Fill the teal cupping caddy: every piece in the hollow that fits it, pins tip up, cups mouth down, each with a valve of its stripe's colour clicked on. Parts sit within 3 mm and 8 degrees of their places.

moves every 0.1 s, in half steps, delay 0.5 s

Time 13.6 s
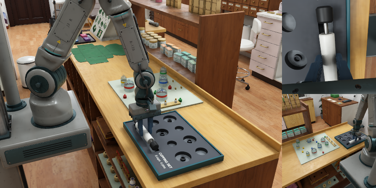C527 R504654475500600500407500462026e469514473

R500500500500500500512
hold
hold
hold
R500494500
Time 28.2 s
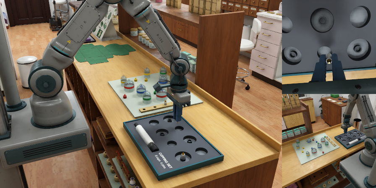C527 R539649487500600500463500593010e482525490

hold
hold
hold
R501510502
R501518502
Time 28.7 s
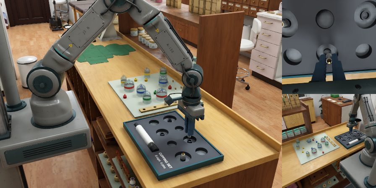C527 R546653472500600500463500593010e487530483

R500522500
R500522500
R500514500
R500506500
hold
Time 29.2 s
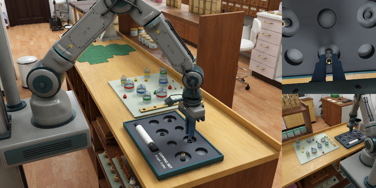C527 R546655472500600500463500593010e488531483

hold
R500500500
hold
hold
hold
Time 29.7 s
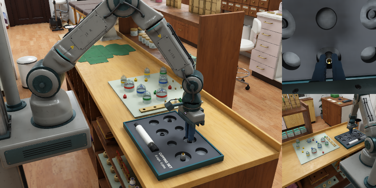C527 R546658472500600500463500593010e490532482

R500500500500500500518
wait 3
R500490500
R500466500
R499444512
R491438537
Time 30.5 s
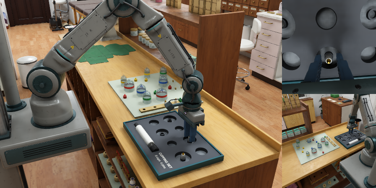C527 R546658472500600500463500593028e490532483

R484446567
R480464591
R476482601
R476492606
R476496606
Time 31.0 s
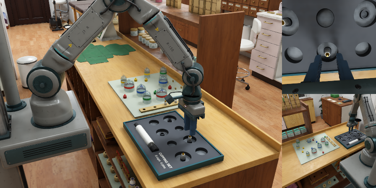C527 R545648475500600500463500593028e484526485

R476498606
R474498606503500501500
R475498608
R477500607
R477502607
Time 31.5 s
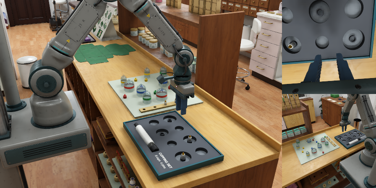C527 R539642502500600499463501593028e476522498

R478500600
R481500583
R485500558
R493500527
R499500507
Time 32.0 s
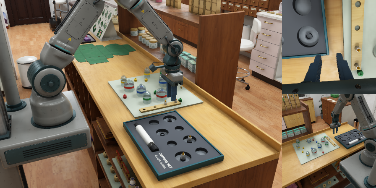C527 R532642531500600500463500593028e472523511

hold
hold
R499526498
R497552499
R500562500
